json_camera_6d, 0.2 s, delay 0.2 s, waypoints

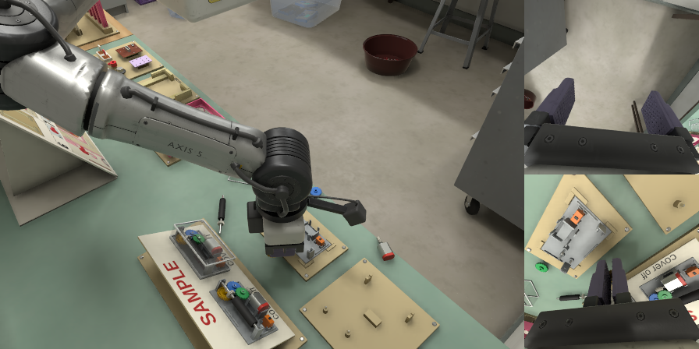R 30 109 607, 4 69 72, 5 72 -69, 7. L 607 -280 678, 3 69 72, -79 46 -41, 94. Camera 571, -3 -69 -72
{"right": {"position": [0.030, 0.109, 0.607], "rotation": [0.998, -0.065, 0.010, 0.054, 0.722, -0.689], "gripper": 0.007}, "left": {"position": [0.607, -0.280, 0.678], "rotation": [0.617, 0.555, -0.559, -0.787, 0.464, -0.407], "gripper": 0.094}}

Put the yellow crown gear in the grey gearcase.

{"right": {"position": [0.032, 0.089, 0.624], "rotation": [0.760, 0.451, -0.467, -0.649, 0.565, -0.510], "gripper": 0.000}, "left": {"position": [0.607, -0.280, 0.679], "rotation": [0.617, 0.555, -0.558, -0.787, 0.464, -0.407], "gripper": 0.094}}
